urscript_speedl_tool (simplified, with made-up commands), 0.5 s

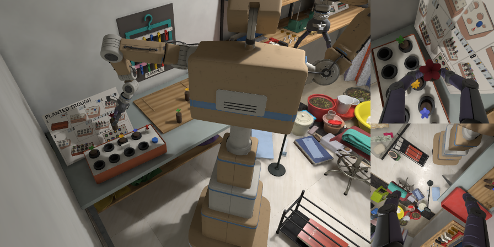R 547 599 1153, 0 100 0, -95 0 31, 126, tips 0 -74 146, 0 74 147. L -439 939 1113, -54 84 -9, -17 -1 98, 30, tips 0 23 145, 0 -23 146. Base. Camera 1127, -4 66 75, 100 5 0

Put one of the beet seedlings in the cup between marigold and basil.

right: speedl(in_tool([0.001, 0.000, 0.000, 0.00, 0.00, 0.00]), a=5)
right: rq_move(0)
right: set_thumb([0.000, 0.000, 0.000])
right: set_index([0.000, 0.000, 0.000])
left: speedl(in_tool([0.053, -0.139, 0.075, 0.24, 0.00, -0.38]), a=5)
left: rq_move(224)
left: set_thumb([0.000, 0.000, 0.000])
left: set_index([0.000, 0.000, 0.000])
set_base([0.000, 0.000, 0.000])
